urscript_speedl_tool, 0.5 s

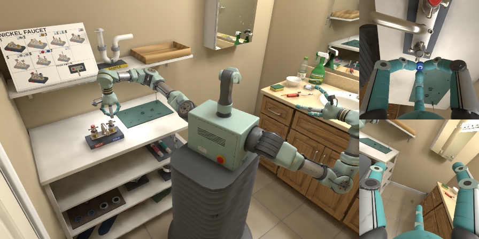R 628 567 1035, -52 9 85, 85 4 52, 142, tips 0 -82 147, 71 41 147, -71 41 147. L -400 722 1184, 0 100 0, -98 0 22, 16, tips 0 18 133, 13 -7 132, -13 -7 132. Base. Camera 861, -1 54 84, 100 1 0

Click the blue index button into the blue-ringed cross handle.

speedl(in_tool([0.000, -0.001, 0.000, 0.00, 0.00, 0.00]), a=5) # right
rq_move(0) # right
set_thumb([0.000, 0.000, 0.000]) # right
set_index([0.000, 0.000, 0.000]) # right
set_middle([0.000, 0.000, 0.000]) # right
speedl(in_tool([0.027, 0.013, 0.036, -0.03, -0.07, 0.08]), a=5) # left
rq_move(253) # left
set_thumb([0.000, 0.000, 0.000]) # left
set_index([0.000, 0.000, 0.000]) # left
set_middle([0.000, 0.000, 0.000]) # left
set_base([0.000, 0.000, 0.000])
